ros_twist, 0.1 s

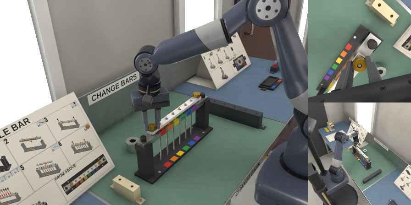R 482 242 183, 1 0 -100, 60 80 1, 27. Base. Camera -71 863 712, 58 -67 -47, -77 -63 -6

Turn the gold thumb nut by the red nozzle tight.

twist: {linear: {x: 0.000, y: 0.000, z: 0.000}, angular: {x: -0.02, y: 0.01, z: -0.02}}
gripper: {position: 0.040}
cmd_vel: {linear: {x: 0.000, y: 0.000}, angular: {z: 0.00}}
